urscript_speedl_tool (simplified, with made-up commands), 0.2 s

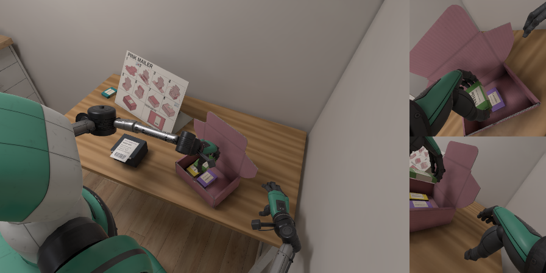R 275 837 443, -13 87 48, 17 -46 87, 89, tips 15 -5 124, 21 99 126, 4 99 125, -12 99 122, -28 97 106. L 58 792 570, 0 100 0, -70 0 -71, 76, tips 16 -3 125, 21 -94 125, 4 -94 125, -12 -93 122, -28 -90 109. Base. Camera 937, 5 74 67, 100 -6 0

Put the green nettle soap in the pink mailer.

right: speedl(in_tool([-0.003, 0.001, 0.004, 0.00, 0.00, 0.00]), a=5)
right: rq_move(19)
right: set_thumb([0.000, 0.000, 0.000])
right: set_index([0.000, 0.000, 0.000])
right: set_middle([0.000, 0.000, 0.000])
right: set_ring([0.000, 0.000, 0.000])
right: set_little([0.000, 0.000, 0.000])
left: speedl(in_tool([0.231, -0.031, 0.009, 0.00, 0.00, 0.00]), a=5)
left: rq_move(93)
left: set_thumb([0.000, 0.000, 0.000])
left: set_index([0.000, 0.000, 0.000])
left: set_middle([0.000, 0.000, 0.000])
left: set_ring([0.000, 0.000, 0.000])
left: set_little([0.000, 0.000, 0.000])
set_base([0.000, 0.000, 0.00])
